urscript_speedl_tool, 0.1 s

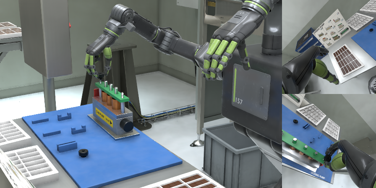R -153 442 1549, 1 100 1, -88 2 -47, 22, tips 15 26 124, 24 62 125, 6 64 125, -10 42 56, -22 42 51. L 196 282 1005, 0 100 0, 87 0 49, 96, tips 15 12 123, 21 -106 124, 4 -106 125, -13 -107 122, -28 -104 102. Base. Camera 625, 0 32 95, 100 1 0

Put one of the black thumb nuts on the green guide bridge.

speedl(in_tool([0.001, 0.001, 0.024, 0.00, 0.00, 0.00]), a=5) # right
rq_move(235) # right
set_thumb([0.000, 0.000, 0.000]) # right
set_index([0.000, 0.000, 0.000]) # right
set_middle([0.000, 0.000, 0.000]) # right
set_ring([0.000, 0.000, 0.000]) # right
set_little([0.000, 0.000, 0.000]) # right
speedl(in_tool([0.000, 0.000, 0.000, 0.00, 0.00, 0.00]), a=5) # left
rq_move(0) # left
set_thumb([0.000, 0.000, 0.000]) # left
set_index([0.000, 0.000, 0.000]) # left
set_middle([0.000, 0.000, 0.000]) # left
set_ring([0.000, 0.000, 0.000]) # left
set_little([0.000, 0.000, 0.000]) # left
set_base([0.000, 0.000, 0.00])
